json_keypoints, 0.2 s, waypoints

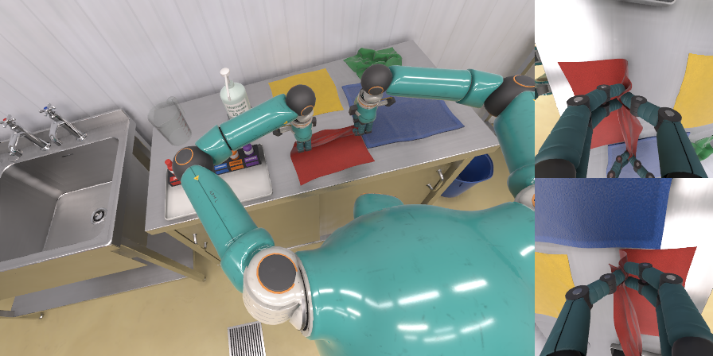R 492 -107 967, 21 0 -98, -98 0 -21, 0, tips 0 -7 143, 12 8 144, -12 8 144. L 467 89 990, 22 0 -98, 98 -3 22, 0, tips 0 5 142, 12 -7 145, -12 -9 146. Base. Camera -52 177 1665, 53 6 -85, -18 -97 -18
{"right": {"points": [466.2, -107.4, 1084.5, 501.4, -107.2, 969.4, 481.9, -107.2, 965.1], "thumb": [0.0, -6.6, 142.8], "index": [11.5, 8.1, 144.3], "middle": [-11.5, 8.0, 144.4]}, "left": {"points": [441.3, 89.4, 1107.6, 477.1, 88.7, 992.6, 457.5, 89.2, 988.3], "thumb": [0.0, 4.6, 141.8], "index": [11.5, -7.0, 144.9], "middle": [-11.5, -8.6, 145.7]}, "base": [0.0, 0.0, 0.000]}

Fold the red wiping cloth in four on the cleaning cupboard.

{"right": {"points": [447.9, -108.2, 1080.0, 489.8, -107.5, 967.1, 470.5, -107.5, 961.7], "thumb": [0.0, 12.0, 132.3], "index": [11.5, -7.0, 137.2], "middle": [-11.5, -7.1, 137.3]}, "left": {"points": [418.2, 88.9, 1100.2, 460.0, 87.9, 987.2, 440.8, 89.5, 981.9], "thumb": [0.0, -12.2, 131.8], "index": [11.5, 7.9, 137.6], "middle": [-11.5, 8.8, 137.4]}, "base": [0.0, 0.2, 0.000]}
